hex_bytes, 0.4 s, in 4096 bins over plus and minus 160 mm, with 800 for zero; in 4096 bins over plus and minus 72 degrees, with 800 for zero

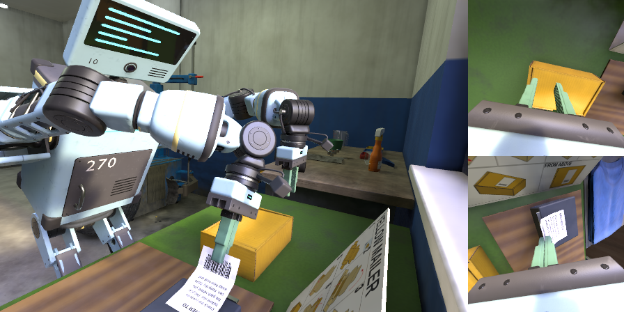R -12 241 391, -24 89 -39, -47 -46 -75, 0. L 161 205 663, -1 100 0, -55 0 -83, 34. Base. Camera 375, 1 18 98, 100 -5 0

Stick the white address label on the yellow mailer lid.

80292352A8B880C805FFC800800800800800800B0B800800800
